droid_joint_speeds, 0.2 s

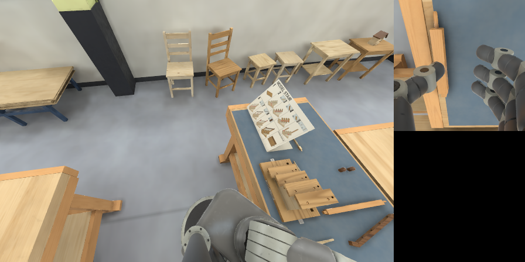R joints 72 70 -9 42 -16 82 -142, 242 -732 109, -3 0 -100, 75 66 -2, 42, tips 0 -34 176, 30 31 178, 0 31 178, -30 31 178. Torso joints 872. Base. Camera -6 199 868, 42 33 -84, 62 -78 0

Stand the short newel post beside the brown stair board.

[0.26, 0.18, 0.10, -0.23, 0.02, 0.02, -0.41, 0.72, 0.000, 0.000, 0.000, 0.000, 0.000, 0.000, 0.000, 0.000, 0.000, 0.000, 0.000, 0.000, 0.000, 0.000, 0.000, 0.00]
